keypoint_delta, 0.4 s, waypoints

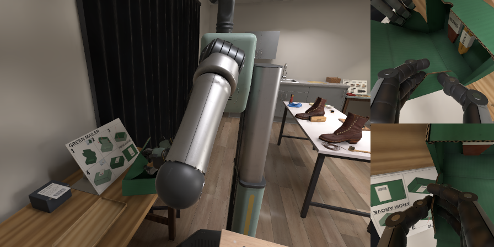R -200 560 942, -86 50 -9, -1 -19 -98, 0, tips 0 -5 144, 23 1 144, 0 12 147, -23 12 147. L -172 481 746, -68 54 50, 3 69 -72, 16, tips 0 17 145, 23 -13 146, 0 -16 147, -23 -28 149. Base. Camera 688, 0 36 93, 100 -1 0

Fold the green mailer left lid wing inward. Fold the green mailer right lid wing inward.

R499505506500502503500503503t500511494i500500500m500488496r500489496 L499444563507493515491510477t500482493i500505498m500507497r500516495 B500500500
